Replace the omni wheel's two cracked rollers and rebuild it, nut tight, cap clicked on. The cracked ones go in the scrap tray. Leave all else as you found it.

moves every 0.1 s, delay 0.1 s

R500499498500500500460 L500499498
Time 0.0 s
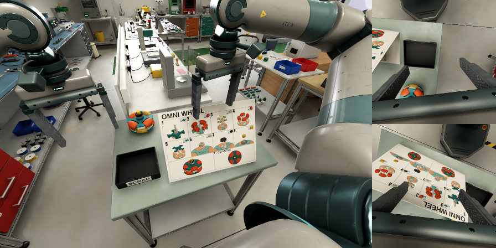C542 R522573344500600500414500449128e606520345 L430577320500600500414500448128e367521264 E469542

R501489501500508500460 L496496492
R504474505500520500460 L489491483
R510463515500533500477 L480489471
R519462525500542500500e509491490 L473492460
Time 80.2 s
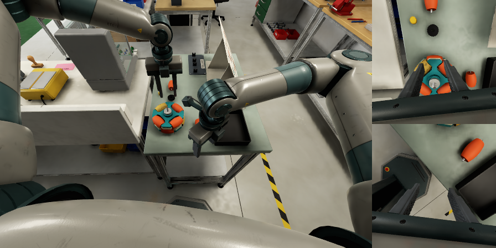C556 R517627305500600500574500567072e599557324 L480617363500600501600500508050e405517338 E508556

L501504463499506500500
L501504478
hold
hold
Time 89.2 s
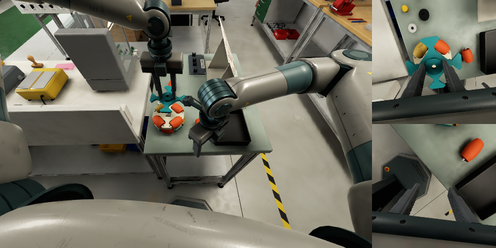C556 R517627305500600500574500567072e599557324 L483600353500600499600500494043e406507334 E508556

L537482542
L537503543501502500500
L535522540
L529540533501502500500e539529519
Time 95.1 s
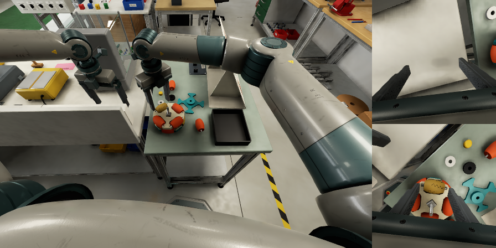C556 R470624358500600500574500567072e551554331 L416625358500600500599500488124e355533303 E508556

R502511499
R502514499
R502512499
hold
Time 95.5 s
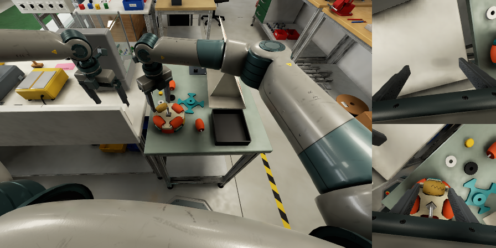C556 R471628358500600500574500567072e551556331 L416625358500600500599500488124e355533303 E508556

hold
R501500499
R501500499500500501460
R501499499500500501460
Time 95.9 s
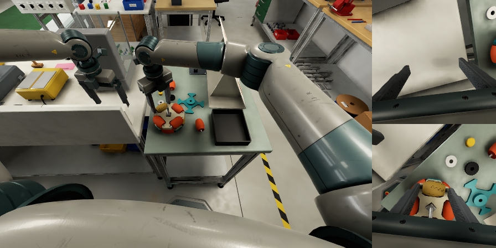C556 R471629358500600500574500567069e551557331 L416625358500600500599500487124e355533304 E508556

R501499499500500500460
R501499499500500500490
R501499499500500500490
R501499499500500500490
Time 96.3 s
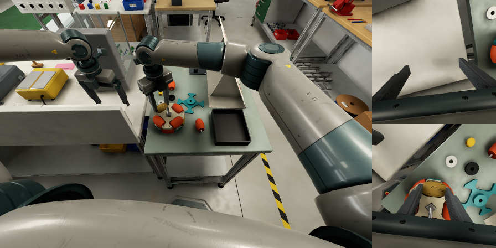C556 R471629358500600500574500567055e552557331 L416625358500600500599500488124e355533304 E508556

hold
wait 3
R501488498
R501476498
R503460498501501500500
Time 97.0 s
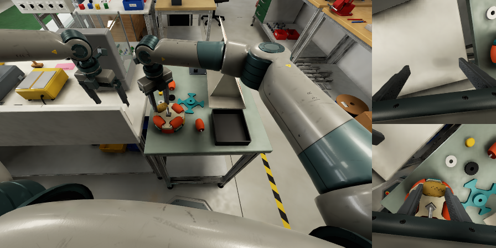C556 R471628358500600500574500567055e552557331 L416625358500600500599500488124e355533303 E508556

R508452496500503500500
R522449490500506500500
R538453485500508500500 L503498498
R552465480500508500500 L515494496500505500500
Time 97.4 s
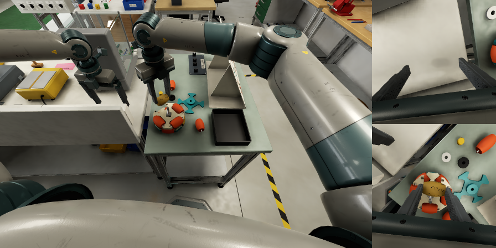C556 R475612357500600500577500564055e555548332 L416625358500600500599500488124e356533303 E508556

R560477476499508500500 L530489493500510500500
R565490474499508500500 L546488490500515501500
R566498473499509500500 L556491488501518501500
R566505474499509500500 L562495487500520500500
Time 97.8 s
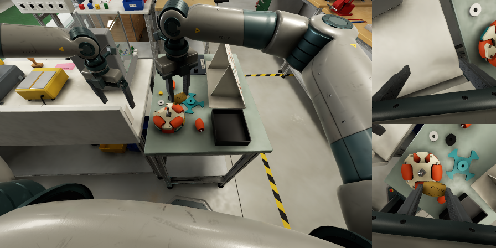C556 R498604348499600501584500554055e582542329 L430622355499600500596501472124e362530311 E508556

R565510474498509499500 L563497486500521499500
R564514474499508499500 L563498486500521499500e544492538
R564517474499508499500 L564499485500520500500e547492538
R564519474499508500500 L564500486500520500500e550492537
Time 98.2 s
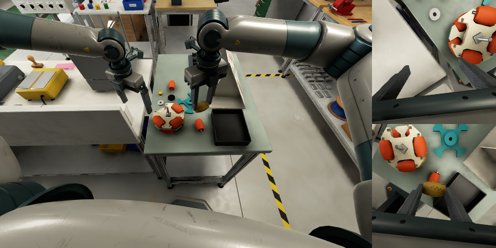C556 R518608341500600501589500546055e598545324 L449621351500600500587500451124e371528320 E508556

R563522474499509500500 L564501486500520500500e552495535
R560525475499508500500 L563502486500520499500e554498532
R555528477500507499500 L560504487500518499500e554501529
R544527482 L549504489500512499500
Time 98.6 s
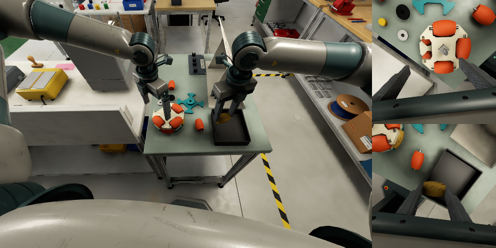C556 R541617331499600500593500536055e624551310 L473622346499600500571501430124e394525336 E508556

R530523487 L537505491500506499500
R515515493 L521503495
R505506497
R500501498500500500500
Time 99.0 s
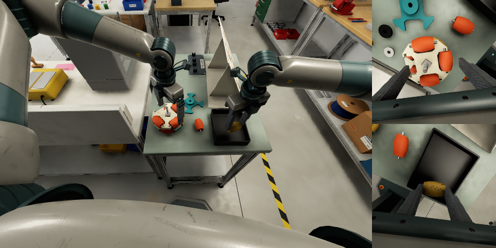C556 R549624328500600500594500535055e630555304 L483624345500600500567500426124e403526340 E508556

R499499498
L499499498
R500500499 L500501498
R501510501 L499512498
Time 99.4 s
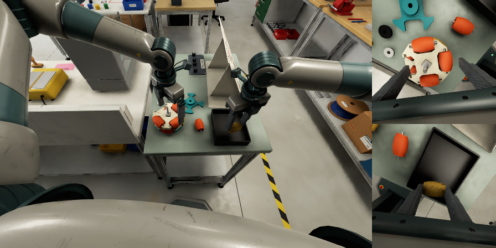C556 R549624328500600500594500535055e631556304 L483624344500600500567500426124e403526340 E508556

R502521502 L498525498
R501529502 L498529498
R501529501 L499525499
R500524499 L500514499
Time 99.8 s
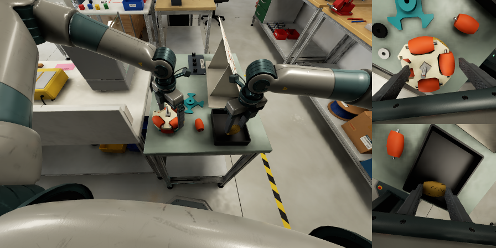C556 R550633329500600500594500535055e631561303 L483633344500600500567500426124e404532341 E508556

R500517498 L500506499500500500460
R500509498 L500501499500500500460
R499504499500500500517 L500500499500500500460
L500500499500500500460
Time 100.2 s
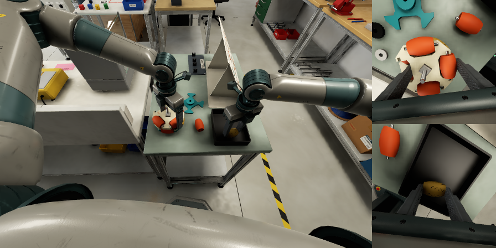C556 R550638329500600500594500535055e631564303 L483634344500600500567500426106e405533342 E508556

L500500499500500500460
R500499499 L500500499500500500460
R500497499
R500490499
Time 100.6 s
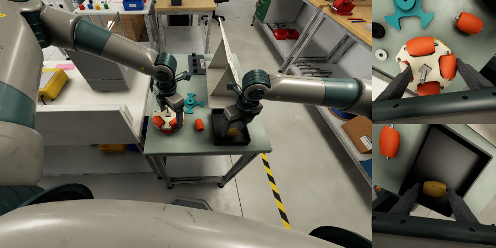C556 R550638329500600500594500535072e630564303 L483634344500600500567500426106e405533342 E508556

R500482499500498500500
R500481499500489500500e501485502
R500485499500478500500
R500490499500468500500
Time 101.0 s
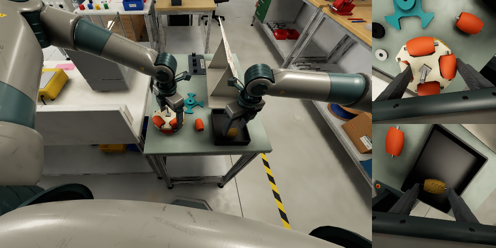C556 R550632329500600500589500545072e631560304 L483634344499600500567501426106e405533342 E508556

R500492499500462500500
R500492499500459500500
R500492499500458500500
R500492499500458500500e498491502
